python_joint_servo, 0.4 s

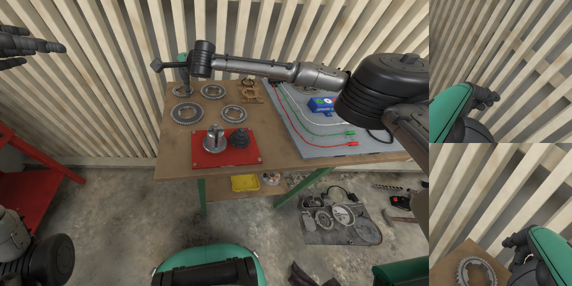R joints 101 23 -93 84 35 -51 73, 702 18 892, 35 13 -93, 91 16 37, 71, tips 15 -13 123, 17 103 125, 6 43 81, -9 40 66, -21 39 59. L joints 35 16 13 141 18 -91 84, 535 260 1079, 75 -57 -34, -60 -80 2, 96, tips 15 12 123, 21 -106 124, 4 -106 125, -13 -107 122, -28 -104 102. Torso joints 165. Base. Camera 180 -12 1198, 59 -11 -80, -14 -99 3
right.servo_j([1.757, 0.408, -1.629, 1.463, 0.612, -0.894, 1.270])
right.gripper.move(0.071)
right.move_thumb(0.015, -0.013, 0.123)
right.move_index(0.017, 0.103, 0.125)
right.move_middle(0.006, 0.043, 0.081)
right.move_ring(-0.009, 0.040, 0.066)
right.move_little(-0.021, 0.039, 0.059)
left.servo_j([0.610, 0.279, 0.222, 2.464, 0.321, -1.582, 1.464])
left.gripper.move(0.096)
left.move_thumb(0.015, 0.012, 0.123)
left.move_index(0.021, -0.106, 0.124)
left.move_middle(0.004, -0.106, 0.125)
left.move_ring(-0.013, -0.107, 0.122)
left.move_little(-0.028, -0.104, 0.102)
torso.move(0.165)
base.move(0.000, 0.000, 0.000)

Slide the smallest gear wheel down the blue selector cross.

right.gripper.move(0.096)
right.move_index(0.023, 0.106, 0.124)
right.move_middle(0.006, 0.105, 0.125)
right.move_little(-0.021, 0.039, 0.060)
